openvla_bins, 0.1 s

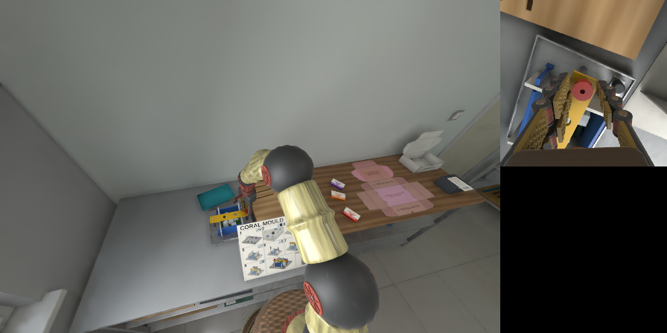R -18 247 980, -2 72 70, 64 54 -54, 35. Base. Camera 1834, 0 -72 -70

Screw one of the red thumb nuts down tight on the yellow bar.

128 128 128 129 97 98 68 128 128 128
